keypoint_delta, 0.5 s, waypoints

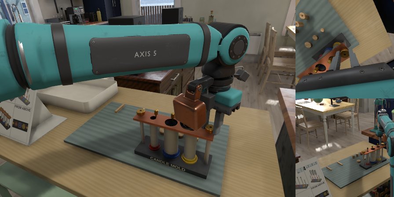R 157 316 405, 0 100 0, 62 0 -78, 26. Camera 489, -2 48 88, 100 5 0

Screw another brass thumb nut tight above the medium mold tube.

R500500500495499507506499490
